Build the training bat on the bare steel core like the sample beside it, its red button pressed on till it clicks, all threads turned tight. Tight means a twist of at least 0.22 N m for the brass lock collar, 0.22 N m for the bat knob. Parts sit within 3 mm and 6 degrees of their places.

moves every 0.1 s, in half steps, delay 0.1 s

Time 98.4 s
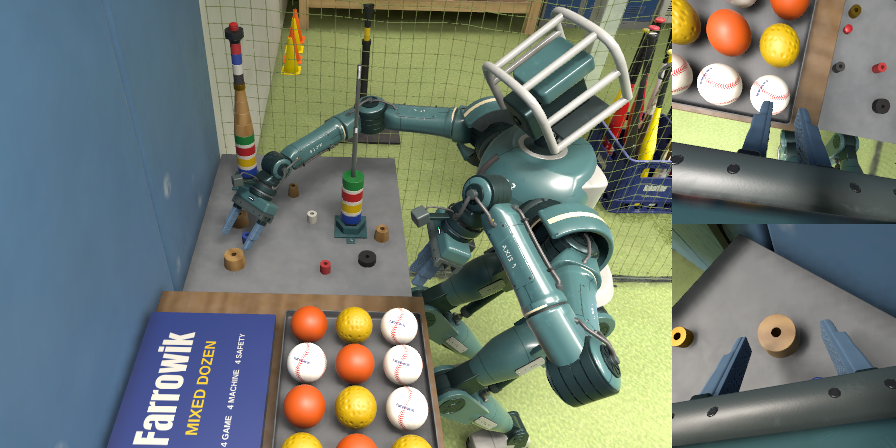C542 R444742503452571448427500568075e530691575 L543687422458591500501500600024e596672363

hold
R497510490
R494520479
R491536469
R491546469
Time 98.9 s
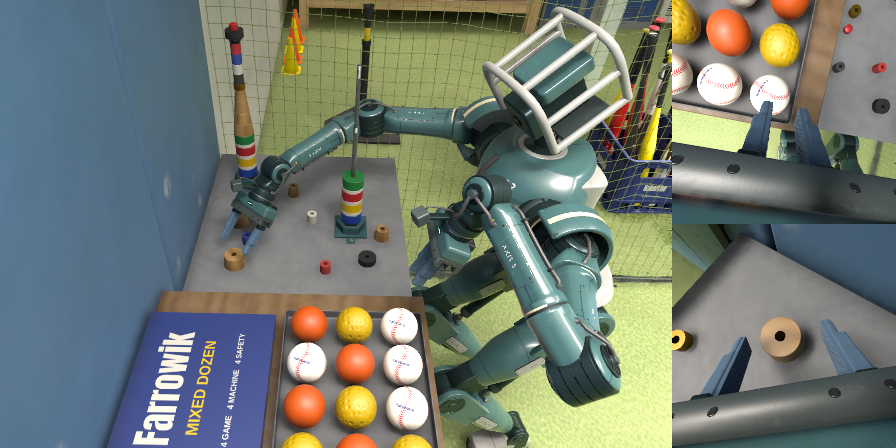C542 R443744501452571448427500568075e530692573 L543687422458591500501500600024e596672363

R494548477
R497538492
R500520500
hold
R500500500
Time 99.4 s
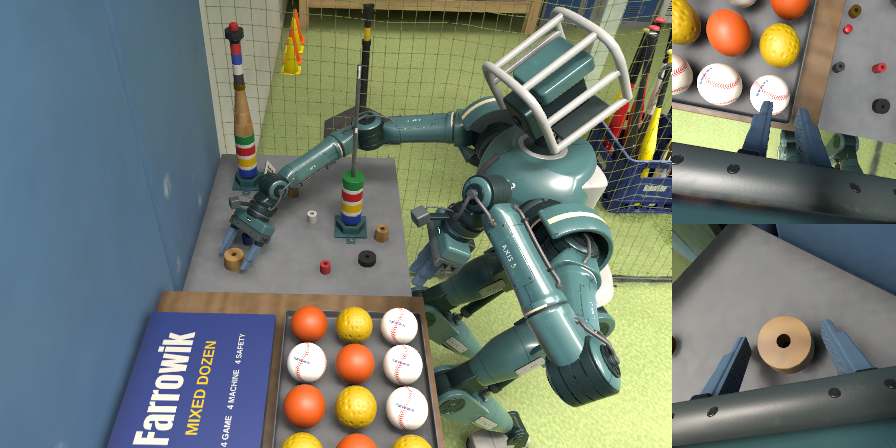C542 R442754497452571448427500568075e529698566 L543687422458591500501500600024e596672363

R500500500500500500467
hold
R500500500
hold
hold
hold
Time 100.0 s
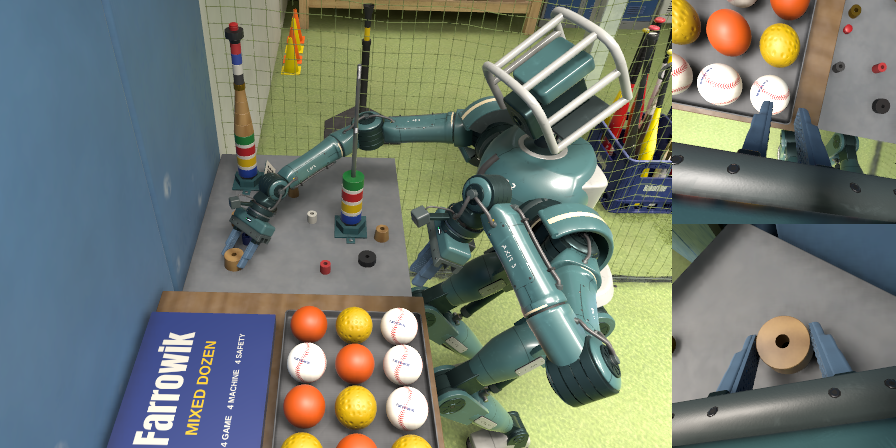C542 R442754497452571448427500568052e529698566 L543687422458591500501500600024e596672363

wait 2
R500486500
R500468500
R502440504
R507420509
R513400511
